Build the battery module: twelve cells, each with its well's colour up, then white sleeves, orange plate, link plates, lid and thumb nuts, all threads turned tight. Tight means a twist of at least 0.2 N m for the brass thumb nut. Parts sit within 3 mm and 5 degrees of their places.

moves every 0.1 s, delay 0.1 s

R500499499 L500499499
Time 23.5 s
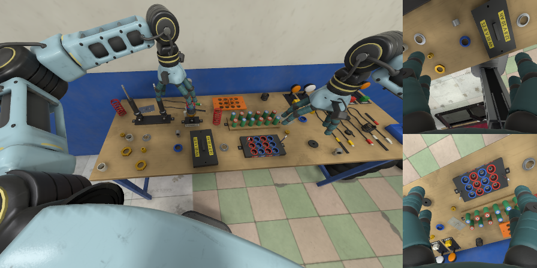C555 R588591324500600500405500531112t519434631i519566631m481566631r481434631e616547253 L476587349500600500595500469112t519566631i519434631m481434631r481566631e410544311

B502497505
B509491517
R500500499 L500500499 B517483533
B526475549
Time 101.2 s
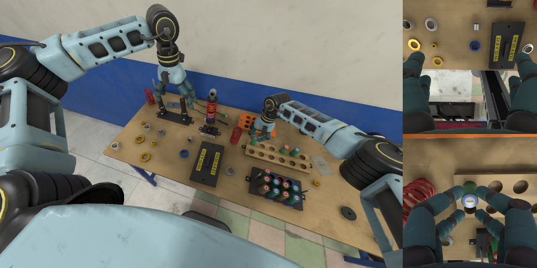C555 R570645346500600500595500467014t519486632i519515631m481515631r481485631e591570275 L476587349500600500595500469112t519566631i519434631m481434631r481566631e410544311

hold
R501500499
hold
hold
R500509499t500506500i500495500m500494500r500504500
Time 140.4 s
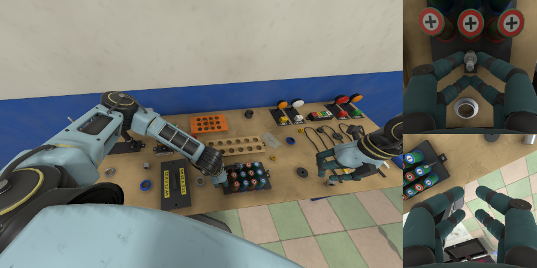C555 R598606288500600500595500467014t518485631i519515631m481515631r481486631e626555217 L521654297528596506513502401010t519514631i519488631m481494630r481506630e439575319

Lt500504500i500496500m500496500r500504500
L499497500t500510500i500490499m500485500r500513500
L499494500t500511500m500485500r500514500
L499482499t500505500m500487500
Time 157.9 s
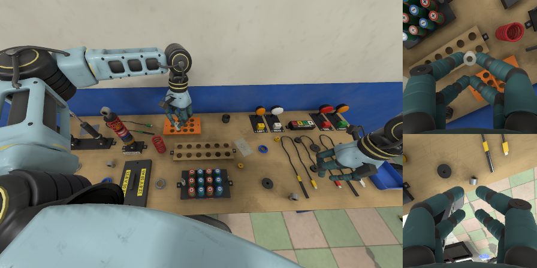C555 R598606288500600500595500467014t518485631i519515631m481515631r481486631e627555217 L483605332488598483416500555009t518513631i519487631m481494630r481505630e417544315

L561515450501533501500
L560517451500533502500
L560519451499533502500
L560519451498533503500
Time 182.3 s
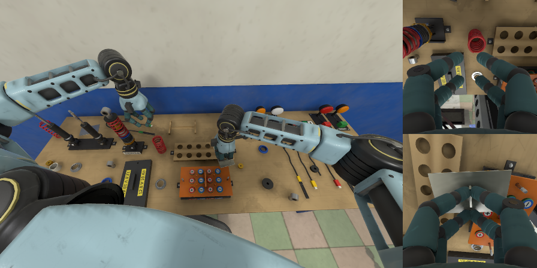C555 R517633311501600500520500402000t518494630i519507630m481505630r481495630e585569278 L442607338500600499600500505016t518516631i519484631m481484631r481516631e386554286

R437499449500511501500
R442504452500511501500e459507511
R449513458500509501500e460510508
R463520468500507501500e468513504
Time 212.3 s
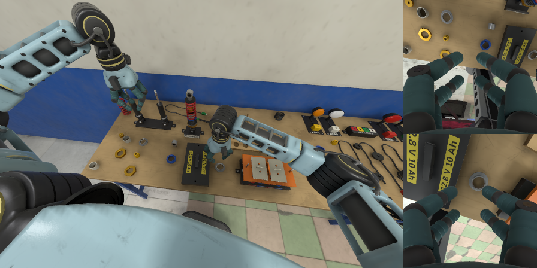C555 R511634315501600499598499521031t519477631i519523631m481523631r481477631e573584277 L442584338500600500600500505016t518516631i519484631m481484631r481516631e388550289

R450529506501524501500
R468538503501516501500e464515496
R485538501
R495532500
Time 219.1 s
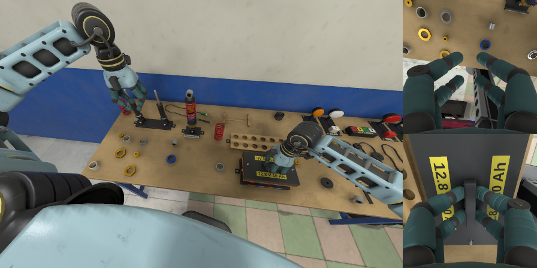C555 R574640305500600500488500401007t519489629i519512630m481512630r481489630e618578242 L442584338500600500600500505016t518516631i519484631m481484631r481516631e387550289

Rt500521488i500465476
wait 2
R500501498t500511495i500481490m500480490r500520489 L485500504500493500500t500501500i500499500m500498500r500502500
Rt500500501i500501500m500500501r500500501 L469502510500486500500
Rt500498500i500502500m500502500r500498500 L450508517500479500500m500499500
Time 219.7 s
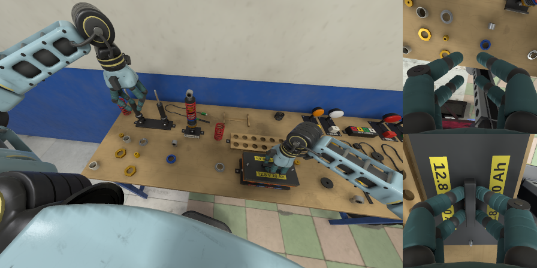C555 R574640305500600500488500401008t519488629i519512630m481513630r481489630e617578242 L440584339500600499600500507017t518517631i519483631m481483631r481516631e386550288

R500500499t500496500i500504500m500504500r500496500 L439514521500474500500
R500499499t500496499i500503500m500504499r500496499 L434523523500472500500
R500494500 L434531524501471501500
R501481499500499500500t500498500i500502500m500502500r500496500 L437540522501473501500
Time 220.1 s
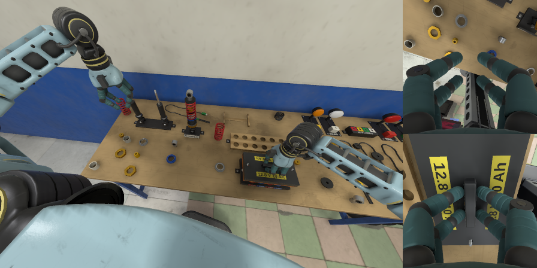C555 R574640305500600500488500401016t519484629i519516630m481517630r481484631e618578242 L423589346501600499594499533018t518517631i519483631m481482631r481518631e383553282

R503468500500496500500t500498501i500502500m500502500 L441547520501474501500
R512460502500483500500t500497502i500502501m500502501r500497501 L445554518501476501500
R521461505500468500500i500502501 L448558517501478501500
R529472507500454500500 L451561516501479502500
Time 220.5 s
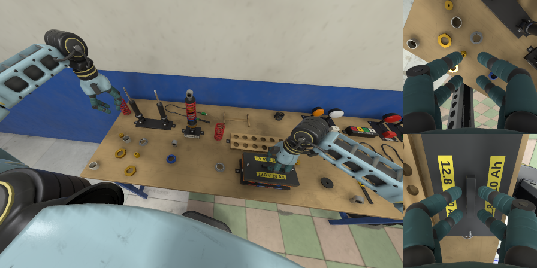C555 R576631306500600500496500400022t519481631i519519631m481519631r481481631e619574242 L405603352501600499582499557018t518517631i519483631m481482631r481518631e382555279

R534484509500446500500i500501500 L453562515501480502500
R537493509500442500500 L455563515501480501500
R538497509500441500500 L459565513501482501500
R538499509500440500500 L468570510501486501500
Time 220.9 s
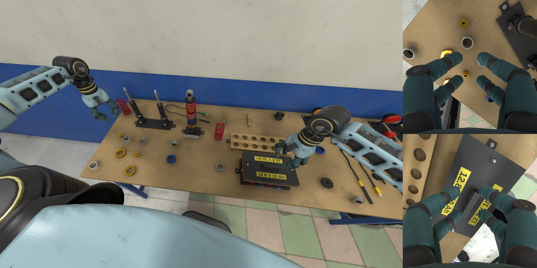C555 R585626309499600500549500413024t519480631i519520631m481520631r481481631e621571240 L391622357501600499568500573018t518517631i519483631m481482631r481518631e384556283

R538500509500440500500 L478573506501491501500
R538500510500439500500 L488571503501495501500
R538500510501439500500 L494565500e516512525
R538499510501439500500 L498552499e514513519
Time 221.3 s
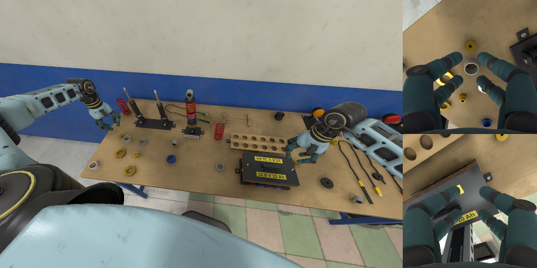C555 R595626312499600499588500452024t519480631i519520631m481520631r481481631e621569240 L384642360501600499561500580018t518517631i519483631m481482631r481518631e387559288

R538500509501439500500e501493503 L499538499e512510515
R538501509500439499500 L500522498
R538504509501440499500 L500511498
R538514509501440499500 L501504499
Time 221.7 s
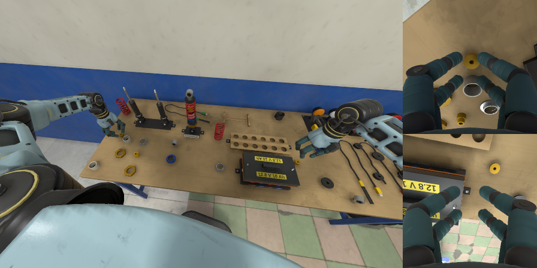C555 R608626316500600499598500521024t519480631i519520631m481520631r481481631e622567240 L383656360501600499560500580018t518517631i519483631m481482631r481518631e391562294

R536528509501443500500
R530546507500452500500
R522559505500464500500
R514563502500478499500
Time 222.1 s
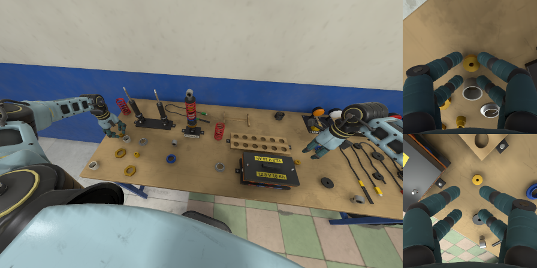C555 R618634319500600499571501571024t519480631i519520631m481520631r481481631e620570243 L383656360500600500560500580018t518517631i519483631m481482631r481518631e391562294

R507560500501488499500
R503549498
R500537498
R500522498
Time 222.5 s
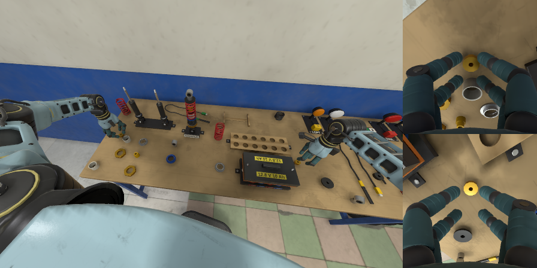C555 R621652319500600499560500580024t519480631i519520631m481520631r481481631e617576246 L383656360500600500560500580018t518517631i519483631m481482631r481518631e391562294

hold
hold
R500502499
hold
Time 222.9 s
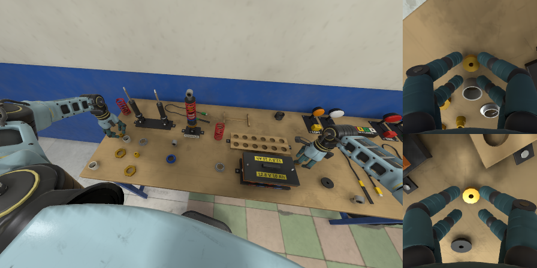C555 R621656319500600500560500580024t519480631i519520631m481520631r481481631e616577246 L383656360500600500560500580018t518517631i519483631m481482631r481518631e391562294

hold
R500503500t500505500i500495500m500495500r500505500 L501503499t500494500i500505500m500505500r500496500
R499507501500500501500 L502506500501499501500
R499512501t500506500m500495500r500506500 L502511500t500494500i500505500m500505500r500496500
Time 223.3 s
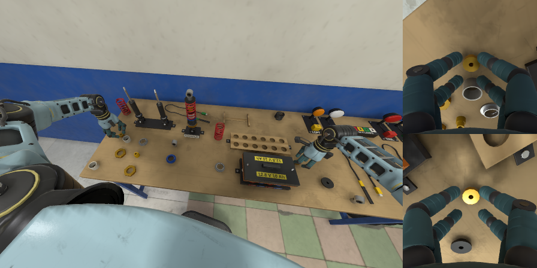C555 R621657319500600500560500580020t519482631i519518631m481518631r481482631e616577247 L383657360500600500560500580014t518515632i519485631m481484631r481516631e391563294

R500515501t500506500i500495500m500495500r500506500 L502513500t500494499i500505500m500505500r500496500
R500513500t500506500i500495500m500495500r500506500 L501512499t500494500i500505500m500505500r500496500
R501509499t500506500i500495500m500495500r500506500 L500509499t500494500i500505500m500505500r500496500
R500504499t500506500i500495500m500495500r500506500 L500504499i500505500m500505500r500496500
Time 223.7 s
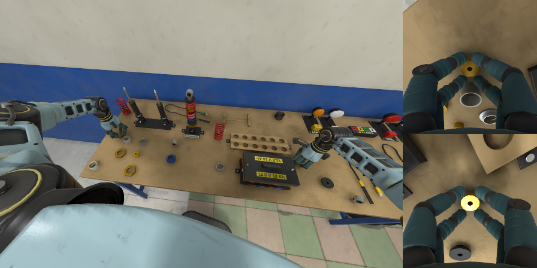C555 R621661320499600500560501580007t519490631i519512631m481512631r481489631e614579248 L384661360500600500559500581001t518507631i519490631m481490631r481512631e392564296

Rt500505500i500495500m500495500r500506500 Li500505500m500499500r500496500
Ri500495500m500495500 Lr500495500
Ri500495500m500495500 Lt500495498i500506497m500506498r500495498
Rt500504498i500496498m500495498r500506497 Lt500491495i500512493m500513494r500491495
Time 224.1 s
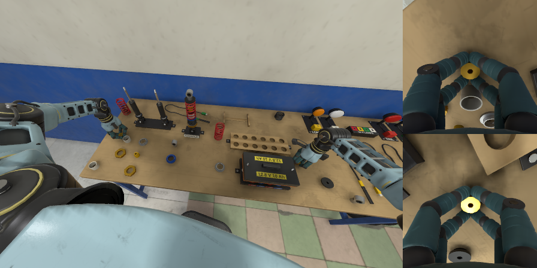C555 R621662320500600500560500580000t519494632i519508631m481508632r481494632e614579248 L383662360500600500559500581000t518506632i519493632m481490631r481508631e393565296

Rt500507497i500491496m500491496r500511495 Lt500488493i500517490m500518491r500487492
Rt500509496i500489494m500489494r500513494 Lt500488494i500517491m500516492r500487493
R500498499i500488494m500488494r500513494 L501497498
R500496499t500508496 L501495498
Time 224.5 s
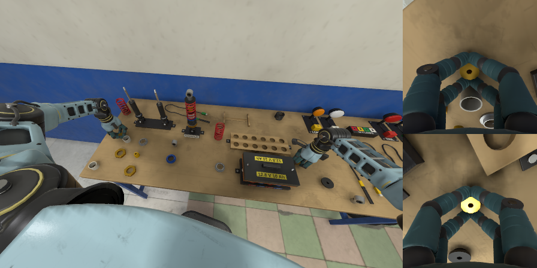C555 R621662320500600500560500580000t519497630i519506630m481505630r481497631e614579248 L384662360499600500559500581000t519504631i519493631m481495630r481506629e393564296

R500491499i500492496m500492496 L500490498
R500479498 L500478499
R500464498i500491496m500491496 L501463499
R498447496500497500500 L505446498500499500500
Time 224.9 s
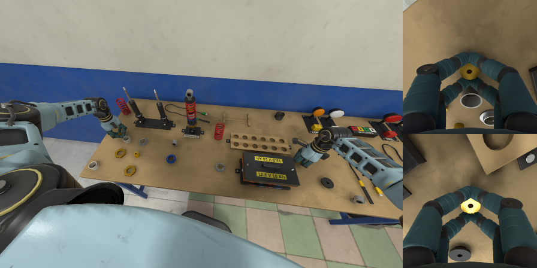C555 R621659320500600500560500580000t519499630i519505630m481504630r481498630e615578248 L384659360499600500559500581000t519504631i519493631m481495630r481506629e392563295

R492437493500493500500 L511435495500497499500
R482434485500483500500t499506497i500489495m500489495r500511494 L523433491500493499500
R471438477500473500500t499507497i500488494m500488494r500513493 L536438487500490500500
R459452468499462500500t499508496i500486493m500486493r500514492 L551452482500485500500
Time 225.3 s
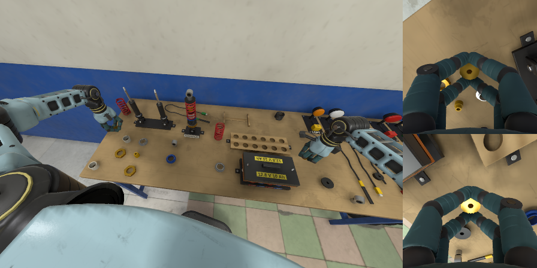C555 R618640318500600500552500586000t519498630i519505630m481504630r481498630e621570241 L388640359500600501556499583000t519504631i519493631m481495630r481506629e385557285

R451468462499454500500i500487493m500487493 L562467479499482500500
R449486461499453500500t500507496i500488494m500488494r500513493 L570481476499480500500
R454501465499458500500 L574490475499479499500
R467512474499470500500i500487493m500487493 L575495474499478499500
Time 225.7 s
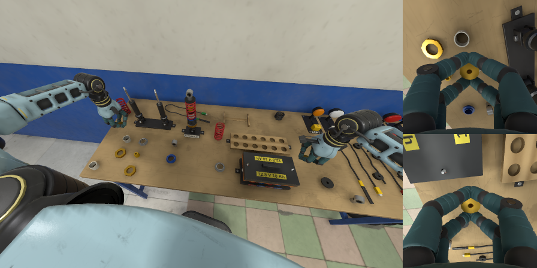C555 R604630308501600501510499600000t519498630i519505630m481504630r481498630e624567233 L406630353499600501540500592000t519504631i519493631m481495630r481506629e383557282

R480517484499482501500t499508496i500486493r500514492 L576498474499478499500
R491515492499491501500t499507497i500489494m500489494r500512494 L576499473499477499500
Rt499505498i500491496m500491495r500509495 L577500473500478499500e512499524
R499504498 L577500473500478499500e516498529
